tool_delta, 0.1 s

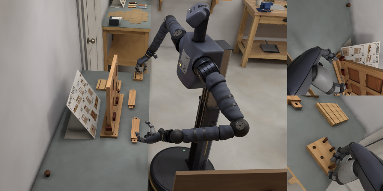R 39 1223 2157, 0 100 0, -94 0 -34, 24, tips 15 27 125, 24 67 125, 6 67 125, -10 40 66, -21 39 59. L 44 1056 1214, -54 -4 84, 58 -74 34, 67, tips 15 -6 124, 24 -88 126, 6 -88 126, -10 -40 66, -22 -39 59. Base. Camera 1268, 3 56 82, 100 -5 0

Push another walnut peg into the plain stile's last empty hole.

R500501502500500500500t500499500i500500500m500500500r500500500l500500500 L500500500500500500501t500500500m500500500r500500500l501500499 B500500500
